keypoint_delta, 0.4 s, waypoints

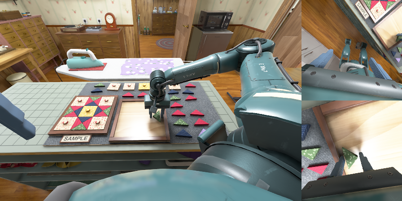R 29 440 363, 1 100 1, -100 1 -2, 44. L -224 136 52, 0 100 0, 82 0 58, 110. Base. Head -35 43. Camera 468, 0 68 73, 100 0 0

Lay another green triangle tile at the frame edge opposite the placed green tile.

R487495501532488497533506499 E501500
